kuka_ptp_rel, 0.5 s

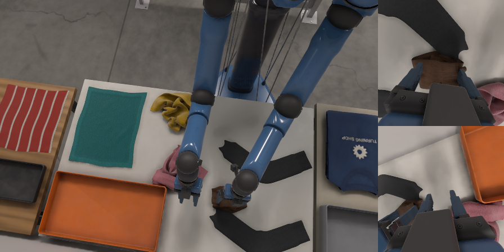R joints 4 42 79 6 -92 4, 747 -237 944, 48 7 -87, -8 -99 -12, 44. L joints -24 57 41 0 -83 28, 722 -72 884, 24 -10 -97, 4 -99 12, 88. Torso joints 592. Base. Camera 810 -212 2039, -31 -6 -95, -14 99 -1

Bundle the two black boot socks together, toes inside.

R: PTP_REL {A1 -3.88, A2 -0.37, A3 -0.61, A4 -5.08, A5 3.28, A6 3.97}
R: GRIP(47.1)
L: PTP_REL {A1 3.79, A2 -5.69, A3 16.69, A4 -6.73, A5 -5.65, A6 0.40}
L: GRIP(45.6)
